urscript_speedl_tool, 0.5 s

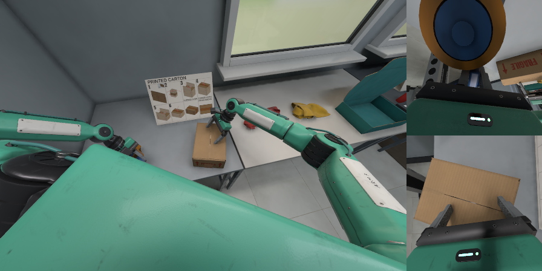R 51 635 437, -50 85 -19, -35 0 94, 110. L -303 621 265, 51 83 -21, 61 -18 78, 22. Base. Camera 1565, 0 83 56, 100 0 0

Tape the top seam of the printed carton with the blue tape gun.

speedl(in_tool([0.000, 0.000, 0.000, 0.00, 0.00, 0.00]), a=5) # right
rq_move(0) # right
speedl(in_tool([-0.244, 0.112, 0.092, -0.21, -0.43, -0.38]), a=5) # left
rq_move(254) # left
set_base([0.000, 0.000, 0.000])
